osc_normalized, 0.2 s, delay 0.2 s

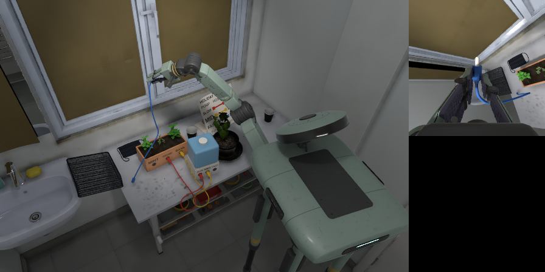R 728 454 606, 54 65 -53, -4 -61 -79, 16. Base. Camera -490 600 1404, 68 -22 -70, -31 -95 0

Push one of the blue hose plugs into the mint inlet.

[-0.235, 0.048, -0.184, -0.154, 0.066, 0.057, 1.00, 0.000, 0.000, 0.000]
